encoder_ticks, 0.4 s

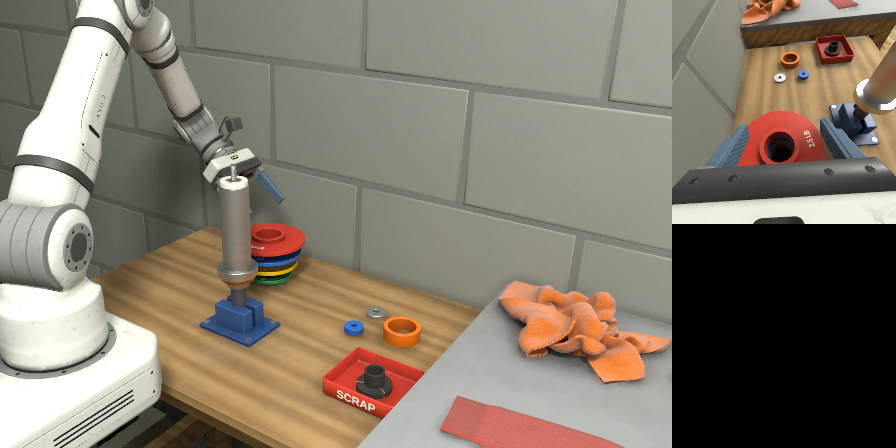R joints -22 37 104 -50 73 -38, 555 23 171, 0 -79 -62, -100 0 0, 90. Torso joints 402. Camera -396 -773 643, 77 50 -38, 55 -83 2
1799,2463,3233,1480,2879,1615,90,402

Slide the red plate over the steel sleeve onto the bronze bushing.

1803,2491,3223,1462,2857,1621,90,402
